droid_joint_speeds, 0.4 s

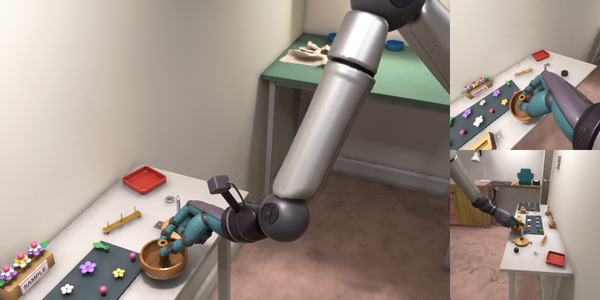R joints 3 51 27 104 57 -57 24, 664 81 65, 74 24 -63, 31 -95 0, 3, tips 15 34 124, 16 59 126, 7 45 62, -10 43 55, -22 42 51. Torso joints 660. Camera 507 717 640, 7 -86 -51, -100 -8 0

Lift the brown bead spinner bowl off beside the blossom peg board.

[-0.01, 0.04, -0.01, -0.01, -0.03, -0.01, 0.03, 1.00, 0.000, 0.000, 0.000, 0.000, 0.000, 0.000, 0.000, 0.000, 0.000, 0.000, 0.000, 0.000, 0.000, 0.000, 0.000, 0.000]
